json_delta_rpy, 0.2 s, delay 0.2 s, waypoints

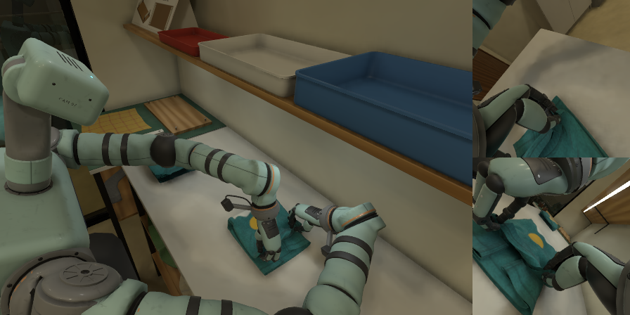R 621 -204 38, 0 31 -95, -8 95 31, 0, tips 14 34 103, 17 47 105, 3 47 105. L 498 -212 36, 0 29 -96, 6 96 29, 0, tips 13 -35 103, 17 -48 104, 4 -47 104. Base. Camera 213 -515 609, 47 67 -57, 82 -58 -1

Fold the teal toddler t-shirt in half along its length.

{"right": {"position": {"x": 0.9, "y": 5.1, "z": 8.1}, "thumb": {"thumb_x": 0.6, "thumb_y": 7.9, "thumb_z": -3.3}, "index": {"index_x": -0.5, "index_y": -7.5, "index_z": -3.0}, "middle": {"middle_x": 0.2, "middle_y": -1.2, "middle_z": -0.7}}, "left": {"position": {"x": -0.2, "y": 4.8, "z": 8.2}, "rotation": {"roll": 0.1, "pitch": -0.2, "yaw": 0.1}, "thumb": {"thumb_x": 0.9, "thumb_y": -7.5, "thumb_z": -3.0}, "index": {"index_x": -0.5, "index_y": 5.3, "index_z": -2.3}, "middle": {"middle_x": 0.1, "middle_y": 1.6, "middle_z": -0.4}}, "base": {"forward": 0.0, "left": 0.8, "turn_left": 0.0}}
